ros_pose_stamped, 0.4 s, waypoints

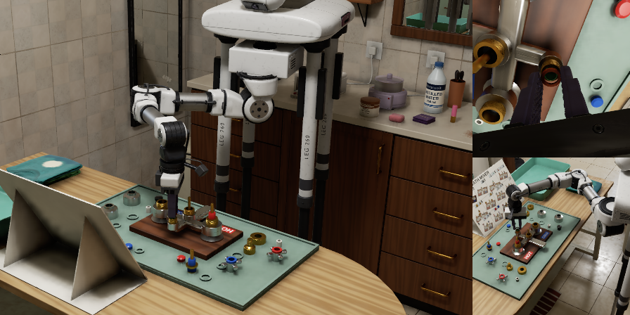R 732 -67 108, 0 0 -100, 96 27 0, 22. Base. Camera 2271 661 935, -88 -31 -36, -35 94 3
pose: {position: {x: 0.7317, y: -0.0668, z: 0.1084}, orientation: {x: 0.603, y: 0.798, z: 0.002, w: 0.000}}
gripper: {position: 0.0216}
base: {forward: 0.0000, left: 0.0000, turn_left: 0.000}

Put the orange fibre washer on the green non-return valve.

pose: {position: {x: 0.7317, y: -0.0672, z: 0.0990}, orientation: {x: 0.603, y: 0.798, z: 0.002, w: 0.001}}
gripper: {position: 0.0097}
base: {forward: 0.0001, left: 0.0000, turn_left: 0.000}
